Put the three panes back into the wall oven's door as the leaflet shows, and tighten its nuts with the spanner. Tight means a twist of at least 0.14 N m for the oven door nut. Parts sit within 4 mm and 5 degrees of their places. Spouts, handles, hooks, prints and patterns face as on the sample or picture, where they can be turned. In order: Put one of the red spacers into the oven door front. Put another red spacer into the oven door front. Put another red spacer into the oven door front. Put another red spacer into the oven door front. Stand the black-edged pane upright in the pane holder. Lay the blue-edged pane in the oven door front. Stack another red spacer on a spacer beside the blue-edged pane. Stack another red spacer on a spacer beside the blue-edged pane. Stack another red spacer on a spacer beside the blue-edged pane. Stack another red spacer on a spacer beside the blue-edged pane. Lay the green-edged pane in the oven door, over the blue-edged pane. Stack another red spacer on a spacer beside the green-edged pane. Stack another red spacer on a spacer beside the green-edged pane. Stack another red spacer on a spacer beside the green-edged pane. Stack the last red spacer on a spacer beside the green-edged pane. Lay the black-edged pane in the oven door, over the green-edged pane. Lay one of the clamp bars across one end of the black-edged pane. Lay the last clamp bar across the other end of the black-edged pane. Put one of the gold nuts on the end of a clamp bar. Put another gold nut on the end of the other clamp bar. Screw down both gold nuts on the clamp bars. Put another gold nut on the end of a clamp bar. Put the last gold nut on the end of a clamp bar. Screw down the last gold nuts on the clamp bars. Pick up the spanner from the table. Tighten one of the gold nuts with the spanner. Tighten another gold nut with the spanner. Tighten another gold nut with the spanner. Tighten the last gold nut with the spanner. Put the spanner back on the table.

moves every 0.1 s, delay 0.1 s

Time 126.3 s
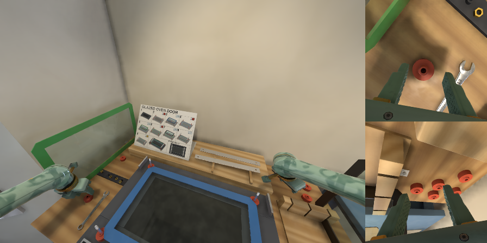C530 R630641340553583516474498596050e622568267 L377656340496597524600501509051e373578259 E500530

R545510522504488491500
R544511521504489491500
R536516518504491492500
R527520514503492494500 L500500500
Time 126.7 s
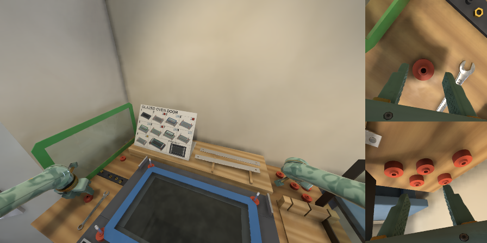C530 R650645349561574529458499591050e620571269 L376656340496597524600501509051e373578259 E500530

R514520509502495497500
R504515504502498499500
R500509501
hold
